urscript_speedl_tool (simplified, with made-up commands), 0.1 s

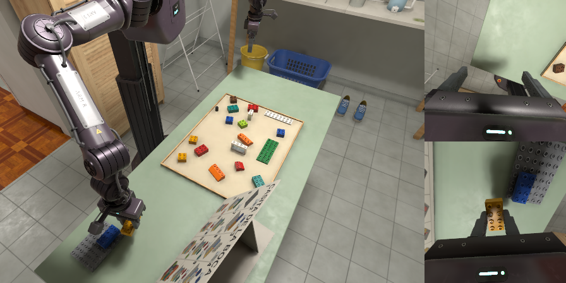R -233 723 336, 0 100 0, -97 0 26, 31. L 203 617 1227, 0 100 0, -22 0 -97, 110. Base. Camera 795, 1 74 68, 100 -1 0

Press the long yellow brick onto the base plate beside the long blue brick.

right: speedl(in_tool([0.219, 0.144, -0.018, 0.00, -0.03, 0.86]), a=5)
right: rq_move(252)
left: speedl(in_tool([0.000, 0.000, 0.000, 0.00, 0.00, 0.00]), a=5)
left: rq_move(0)
set_base([0.000, 0.000, 0.00])
